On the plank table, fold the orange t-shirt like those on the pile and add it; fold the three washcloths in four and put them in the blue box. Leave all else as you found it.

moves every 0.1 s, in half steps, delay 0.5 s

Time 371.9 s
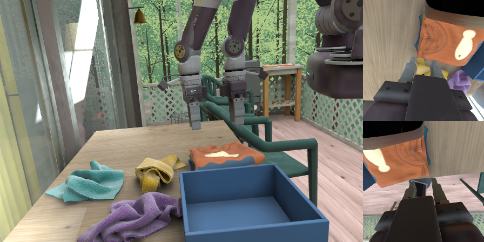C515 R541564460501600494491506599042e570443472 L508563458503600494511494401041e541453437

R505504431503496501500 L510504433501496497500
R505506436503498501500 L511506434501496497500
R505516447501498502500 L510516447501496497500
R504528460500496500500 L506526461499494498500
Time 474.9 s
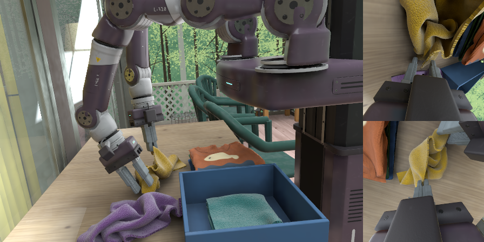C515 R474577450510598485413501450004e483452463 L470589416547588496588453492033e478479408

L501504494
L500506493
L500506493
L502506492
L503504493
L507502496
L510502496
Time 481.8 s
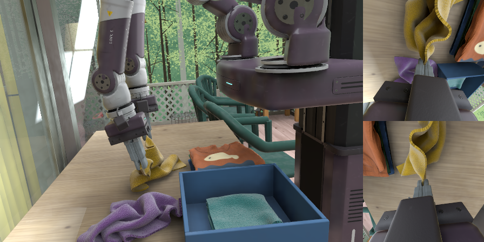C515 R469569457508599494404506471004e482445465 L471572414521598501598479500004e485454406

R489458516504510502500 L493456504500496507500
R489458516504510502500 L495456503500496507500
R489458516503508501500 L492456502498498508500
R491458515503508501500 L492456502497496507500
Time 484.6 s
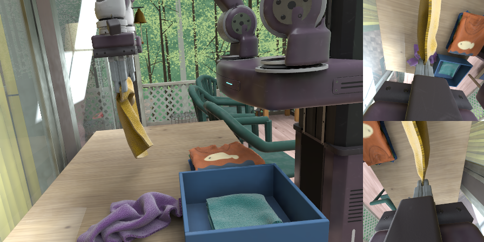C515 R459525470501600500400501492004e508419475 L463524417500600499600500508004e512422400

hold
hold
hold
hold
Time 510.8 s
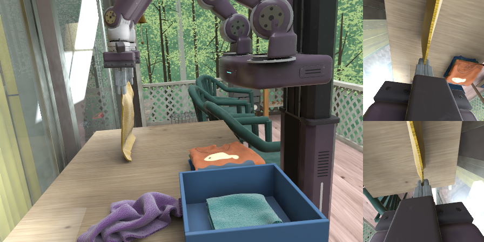C515 R446535533493600499401493491004e501431538 L450535476494600493599506508003e506435465

R534518502 L536518501500500496500
R536518501501500497500 L537518503
R537518503501500497500 L537516503501500497500
R537518503500500496500 L536518501
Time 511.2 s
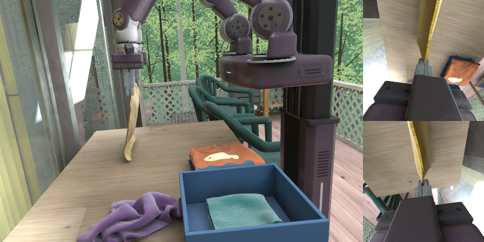C515 R453537534495600500401495491004e504429538 L457537476495600493600506508003e509433465

R534518502 L534518502501500497500
R532518502501500497500 L533518501501498494500
R532518502502500496500 L532518502
R529518501501500497500 L529518501501500497500
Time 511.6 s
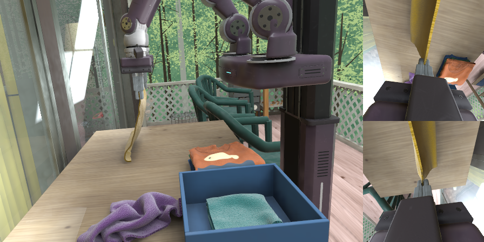C515 R460541534497600500400497492004e505429538 L465540477498600493600503508003e510432466

R530518503501500497500 L527518502
R530518503501500497500 L530518503501500497500
R529518501500500496500 L530518503501500497500
R527518502 L529518501501500497500
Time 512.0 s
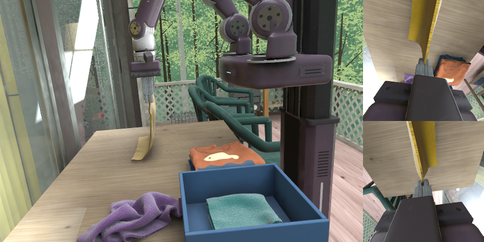C515 R467545535500600500400500491004e505429538 L472544477500600493600500508003e511432467

R528520504501502497500 L529518501501500497500
R530520503501500497500e487504498 L530518503501500497500e501502502
R530518503501500497500e492500498 L530520503500500496500e492504510
R529520501500500496500e490508499 L527520502500500496500e493502507
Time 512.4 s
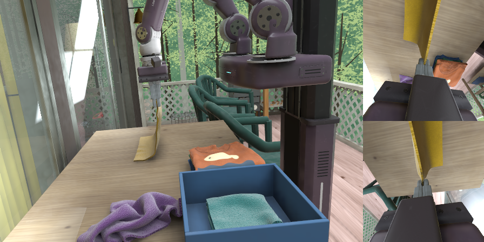C515 R474549535502600500400502491004e505429538 L478548478502600493600498508003e511432468

R529522501501500494500e494506499 L529522501500500496500e492508510
R530522503501500494500e490512499 L529522501500500496500e498506504
R527520502e494506499 L530520503501500494500e494510509
R528520504500500496500e488512500 L528520504501500494500e496504505
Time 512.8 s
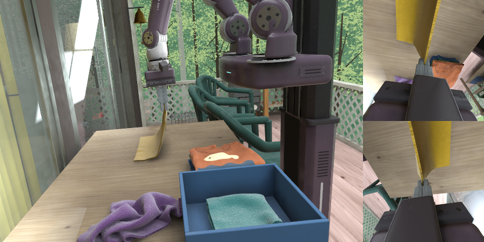C515 R479553536504600500400504491004e503431538 L484552478504600494600496508003e511433470

R527522502501500494500e491506501 L529522501501500494500e492512510
R529522501501502494500e487516498 L529522501501500494500e495508503
R527520502501500494500e493508497 L527520502e492512510
R520512502500500496500 L517512501501500497500e494508506
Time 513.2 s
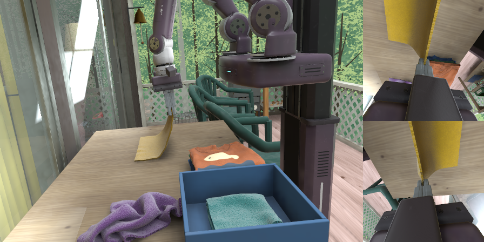C515 R485557536507600501401507491004e501433538 L490556479507600493599493508003e510435472

Re493502500 L507506500e500502500
Re494498499 Le500502500
hold
hold
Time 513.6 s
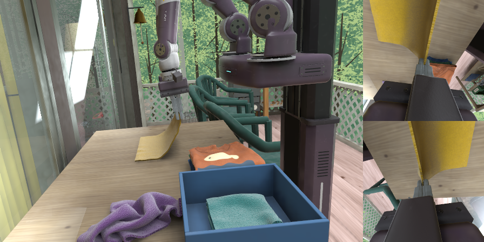C515 R491561537510599501401510492004e499436537 L496561479511599494599489508003e509438474

hold
hold
R487504498501500497500e504508500 L489504497500498496500e500510493
R475508497501500494500 L477506498499498494500
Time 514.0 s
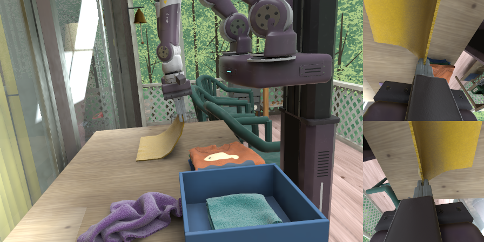C515 R493563537512599501401512492004e498437538 L498562479512599494599488508003e508439475

R470508497501500494500 L471506499500500493500
R470506497500500496500 L470506497501500494500
R472510496500500496500 L472512496500500496500
R470512497501500497500 L473514498500500496500
R470514497501500497500 L471514499500500496500
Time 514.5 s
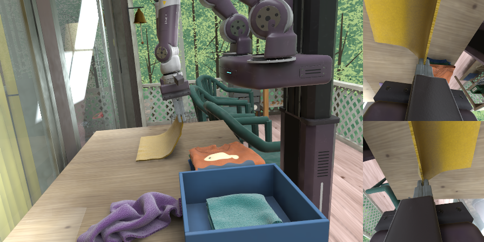C515 R492563537513599501401513492004e498438538 L496563479514599494599487509003e508440474

R473514498501500494500 L471514499501500497500
R473514498501500494500 L473514498501500497500
R472514496500500496500 L472514496501498494500
R473516498500500496500 L473516498
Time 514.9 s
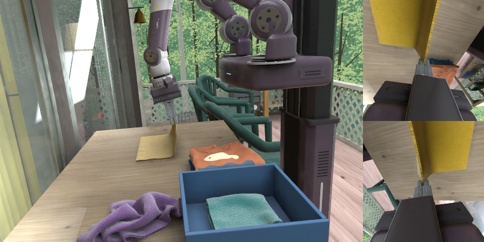C515 R485565536517599501402517491004e495441537 L490564479518598494598482509003e504443472

R473518498 L475520497501500497500
R475520497501500497500 L475522497500500496500
R475520497501500494500 L475522497501500494500
R475520497 L476520499
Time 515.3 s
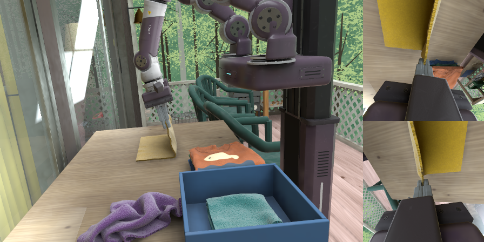C515 R478568536520598502402520492004e491446537 L483567478521598494597479509003e500448472

R476522499500500496500 L476520499501500497500
R478522499 L477522498500500496500
R478522499501502497500 L479524496
R480522498 L482524497501500497500
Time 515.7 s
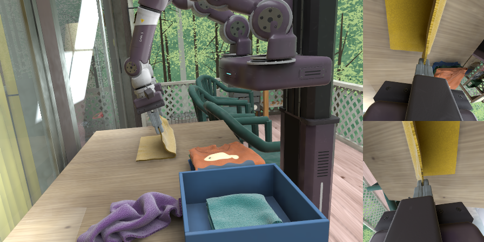C515 R472572535523597502403524492004e488451537 L477571478525597495596476510003e496455470

R480524498501500497500 L482524497
R480524498 L482524497501500497500
R480524498501500497500 L482524497
R485526498501500497500 L485526498502500499500
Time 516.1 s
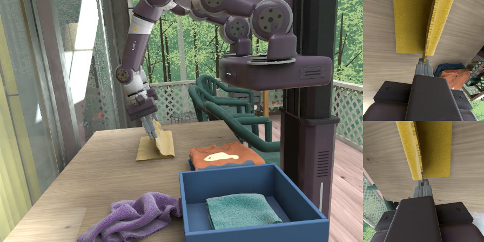C515 R467576535526596502404527492004e484458537 L471576478528596495596472509003e492462470

R487528498 L486528497502498499500
R488528500499500498500 L489530497503498498500
R490526499 L490528499
R494518499 L494518499502500499500
